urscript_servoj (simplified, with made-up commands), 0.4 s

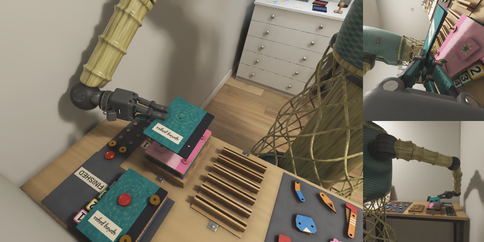R joints 83 26 45 57 -4 -107 -48, 703 -180 963, -82 55 -16, 12 -10 -99, 3. Torso joints 845. Base. Camera 834 220 1375, -31 -62 -72, -91 42 3
servoj([1.4545, 0.4462, 0.7894, 0.9891, -0.0777, -1.8644, -0.8425])
rq_move(247)
set_torso([0.845])
set_base([0.000, 0.000, 0.0000])

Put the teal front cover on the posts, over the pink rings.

servoj([1.4275, 0.4464, 0.7945, 0.9593, -0.0355, -1.8914, -0.8171])
rq_move(255)
set_base([0.000, 0.000, 0.0001])
